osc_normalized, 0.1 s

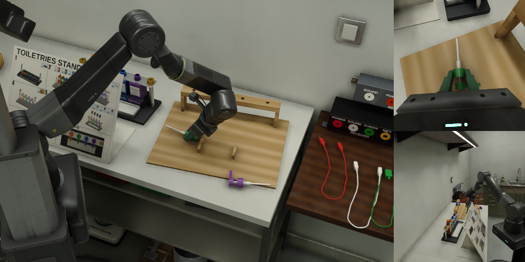R 212 -512 873, 41 38 -83, 69 -73 0, 28. Base. Camera -1065 -189 2095, 71 -19 -67, -25 -97 1

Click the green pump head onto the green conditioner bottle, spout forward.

[0.002, 0.000, 0.030, 0.000, 0.000, 0.000, 0.51, 0.000, 0.000, 0.000]
